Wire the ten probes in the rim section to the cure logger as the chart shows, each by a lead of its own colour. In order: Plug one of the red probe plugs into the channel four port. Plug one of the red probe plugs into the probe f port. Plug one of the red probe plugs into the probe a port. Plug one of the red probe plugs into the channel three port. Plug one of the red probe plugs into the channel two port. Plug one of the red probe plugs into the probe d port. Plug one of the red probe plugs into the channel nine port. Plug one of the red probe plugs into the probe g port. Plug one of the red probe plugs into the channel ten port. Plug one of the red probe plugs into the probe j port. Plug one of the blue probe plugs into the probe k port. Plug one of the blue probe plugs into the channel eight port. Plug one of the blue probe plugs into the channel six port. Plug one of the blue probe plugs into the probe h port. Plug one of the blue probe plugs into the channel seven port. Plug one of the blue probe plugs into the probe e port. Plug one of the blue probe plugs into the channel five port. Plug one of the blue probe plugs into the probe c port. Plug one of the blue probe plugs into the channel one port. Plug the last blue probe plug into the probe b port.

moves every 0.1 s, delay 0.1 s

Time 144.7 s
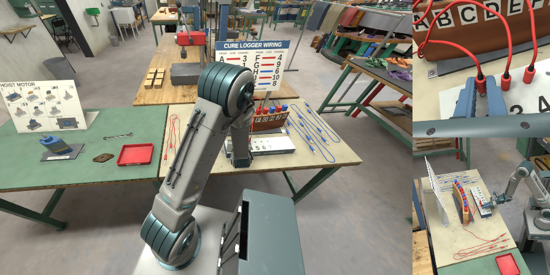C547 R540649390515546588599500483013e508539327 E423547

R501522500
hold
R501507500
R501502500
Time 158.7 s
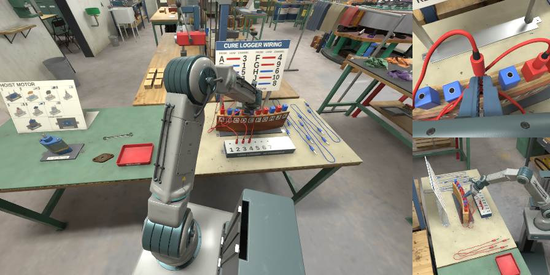C547 R551622426512570570598500483005e488537333 E423547

R499483489499500500500
R494477481496499501500
R488476474491499501500
R477483467486499501500
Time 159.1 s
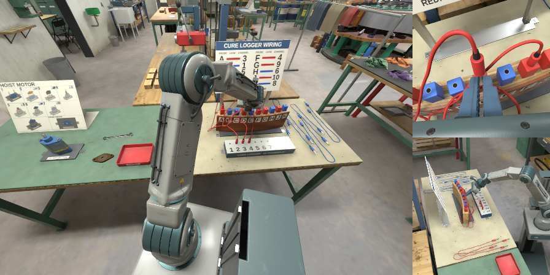C547 R550614420512573568599500483005e484531326 E423547

R467492462483498501500
R461502460481498502500
R459507461479498502500
R457510462479498502500
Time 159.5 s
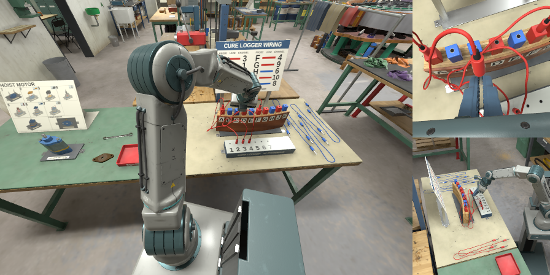C547 R536612404509587548599498486005e473526318 E423547

R457511463479498502500
R457511462479497502500e477498491
R457511463479497502500e479499492
R456511463479498502500
